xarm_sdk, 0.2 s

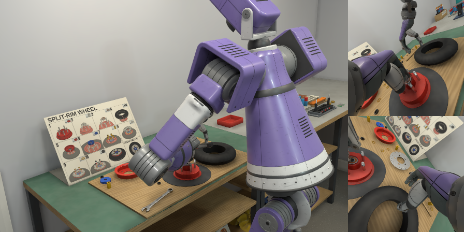R 443 -152 81, -13 -7 -99, 86 49 -14, 65, tips 15 6 124, 21 87 125, 4 87 125, -12 88 121. L 351 3 77, 22 -26 -94, -78 53 -33, 0, tips 21 -45 80, 18 -48 125, 6 -44 74, -10 -40 66. Base. Camera -591 967 709, 69 -65 -31, -70 -71 -5
right.set_servo_cartesian([442.5, -152.4, 80.7, -171.7, -0.1, 119.9])
right.set_gripper_position(580)
right.move_thumb(15.0, 6.5, 124.1)
right.move_index(20.7, 86.9, 125.4)
right.move_middle(4.1, 86.9, 125.2)
right.move_ring(-12.5, 88.3, 121.3)
left.set_servo_cartesian([350.6, 3.2, 77.4, -160.8, -5.2, -126.2])
left.set_gripper_position(0)
left.move_thumb(21.1, -44.5, 80.1)
left.move_index(17.5, -48.0, 124.6)
left.move_middle(6.1, -43.6, 74.2)
left.move_ring(-10.3, -40.2, 66.3)
base.move(0.0, 0.0, 0.0)

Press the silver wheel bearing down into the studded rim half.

right.set_servo_cartesian([442.6, -152.4, 80.6, -171.7, -0.1, 119.9])
right.move_thumb(15.2, 6.4, 124.1)
right.move_index(20.7, 87.1, 125.4)
right.move_middle(4.1, 87.1, 125.2)
left.set_servo_cartesian([353.6, 3.0, 71.4, -160.8, -5.2, -126.2])
left.move_thumb(21.1, -44.7, 79.9)
left.move_index(17.0, -48.8, 125.0)
left.move_middle(6.0, -43.9, 74.2)
left.move_ring(-10.4, -40.2, 66.2)
base.move(0.0, 0.1, 0.0)
